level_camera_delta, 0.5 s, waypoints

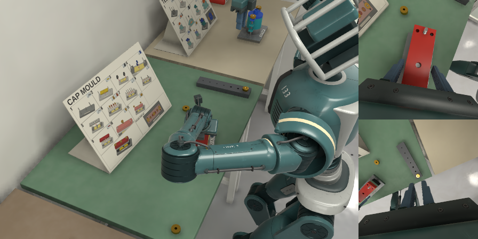R 246 744 1362, 0 100 0, 59 0 81, 18. L 87 965 983, 9 85 53, 99 0 -16, 68. Base. Camera 1046, 0 68 74, 100 -1 0

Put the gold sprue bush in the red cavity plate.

R508542490500506500524 L496470491500500501500 B500500500
